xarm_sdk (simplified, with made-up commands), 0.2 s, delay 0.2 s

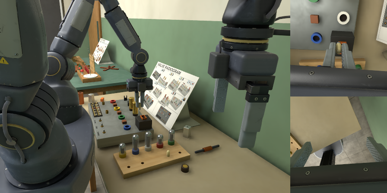R 421 -337 374, 0 1 -100, -21 -98 0, 110. L 386 270 156, 0 -1 -100, 100 7 0, 12. Base. Camera 205 -620 538, 21 91 -35, 97 -22 1
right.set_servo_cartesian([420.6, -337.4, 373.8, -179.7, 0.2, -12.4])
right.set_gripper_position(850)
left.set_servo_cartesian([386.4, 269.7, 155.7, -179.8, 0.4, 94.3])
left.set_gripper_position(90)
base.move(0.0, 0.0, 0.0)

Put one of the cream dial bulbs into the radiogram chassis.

right.set_servo_cartesian([420.6, -337.2, 373.9, -179.8, 0.1, -12.4])
left.set_servo_cartesian([343.1, 349.3, 149.0, -179.7, 0.1, 136.8])
left.set_gripper_position(61)
base.move(0.1, -0.1, 0.0)
